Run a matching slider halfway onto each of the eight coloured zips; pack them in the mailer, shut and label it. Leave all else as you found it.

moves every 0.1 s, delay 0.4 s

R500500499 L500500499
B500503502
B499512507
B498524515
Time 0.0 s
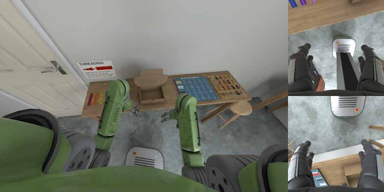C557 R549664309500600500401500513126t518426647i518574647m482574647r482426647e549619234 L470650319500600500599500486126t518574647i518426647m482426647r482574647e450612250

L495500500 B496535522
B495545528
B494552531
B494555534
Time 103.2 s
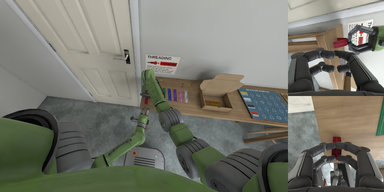C557 R509671366501600504598500478000t518494632i518505632m482510630r482492630e532613291 L501680339519526595521405522000t500500647i518489608m482489609r482512609e430641237

R554492494500516496500
R553492494500515496500 L502499500499499500500
R553491494500515496500 L515494508492498501500
R553491494500516496500 L530490517484498502500
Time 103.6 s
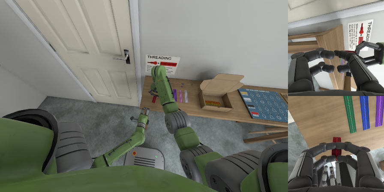C557 R530665364505600502590496457000t518494632i518505632m482510630r482492630e540613288 L501680339519526595521405522000t500500647i518489608m482489609r482512609e430641237

R553492494500516496500 L540490524480499503500
R554492495501515496500 L543492529478499503500
R553491495501515496500 L543493532478498503500
R552491494501515496500 L542493532479499504500
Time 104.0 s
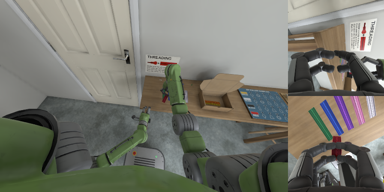C557 R556661362512599501576492435000t518494632i518505632m482510630r482492630e549613286 L510678344515540590522410537000t500500647i518489608m482489609r482511609e436642242

R552491494502515496500 L541493532479499504500e559488552
R551491494502515496500e518493502 L540493531479498503500e533492531
R551491494502515495500 L535493527481498502500e551474551
R551492494502515495500 L530493524483498503500
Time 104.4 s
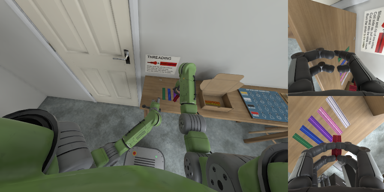C557 R577658360516599499560490421000t518494632i518505632m482510630r482492630e556612285 L526677356511564576525424561000t500500647i518489608m482489609r482511609e459641259

R552495495502515496500 L521494517489499502500
R552498494502514496500 L511497508494499501500
R551497494503514495500 L504497503497500500500
R550497495504515495500
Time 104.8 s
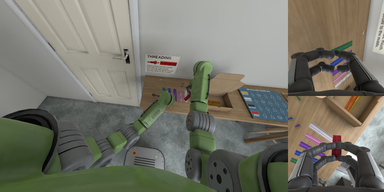C557 R600654357521598498540490409000t518494632i518505632m482509630r482492630e564608286 L542674368507583555525445580000t500500647i518489608m482489609r482512609e481631281

R550498496504515495500
R551499496504514495500
R552499496504514495500
R551501496504514496500
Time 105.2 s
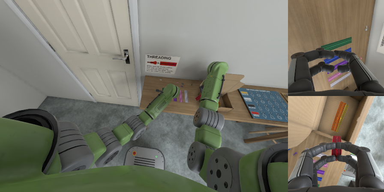C557 R623653355526596497518492402000t518494632i518505632m482509630r482492631e573607289 L545674370505587550526451583000t500500647i518489608m482489609r482512609e486627285

R544509496504512496500
R534519497504509496500
R518530498502505497500
R504538499501502498500
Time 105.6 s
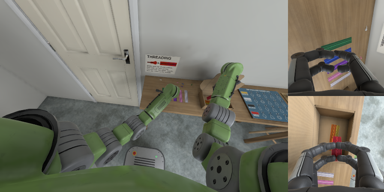C557 R647654354531595495495496400000t518494632i518505632m482509630r482492631e585603293 L545674370506587550526451583000t500500647i518489608m482489609r482512609e485627285

R498538500501500499500
R497533500
R497526499
R497519499
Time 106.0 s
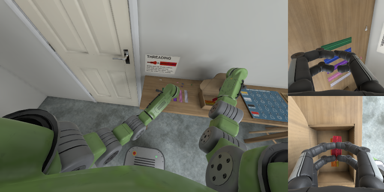C557 R657667353533594494485499401000t518494632i518505632m482509630r482492631e590604294 L544674370506586550526450583000t500500647i518489608m482489609r482512609e485627285

R497516500
R498513499
R498507499
Ri500491495
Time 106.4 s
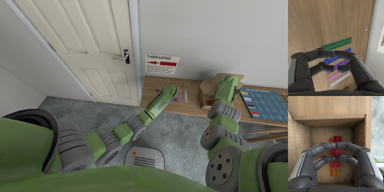C557 R657679353534594495486499401000t518494632i518505632m482509630r482492631e590606295 L544674370506586550526450583000t500500647i518489608m482489609r482512609e485627285

Rt500502497i500495496m500497498r500503498
Rt500496499i500503498m500501500r500498500
Rt500493500i500508499m500504500r500495500
Rt500493500i500509499m500505500r500494500
